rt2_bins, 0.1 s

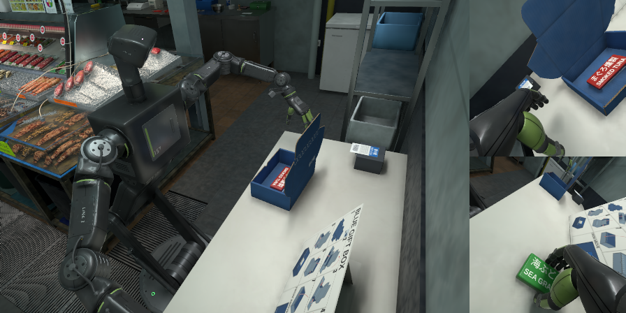R 500 -387 18, 0 1 -100, 19 98 1, 62, tips 15 8 125, 21 85 126, 4 86 125, -13 86 122, -27 87 109. L 419 530 154, 0 0 -100, -95 30 0, 86, tips 15 4 125, 21 -98 126, 4 -97 125, -13 -98 121, -27 -97 106. Base. Camera 738 -611 870, -41 69 -60, 89 46 -7

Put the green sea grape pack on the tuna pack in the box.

0 128 128 127 128 128 128 104 128 128 128 128 128 128 128 127 128 128 128 128 128 128 128 128 128 128 128 128 128 26 128 128 128 128 128 128 128 128 128 128 128 128 128 128 128 128 128 128
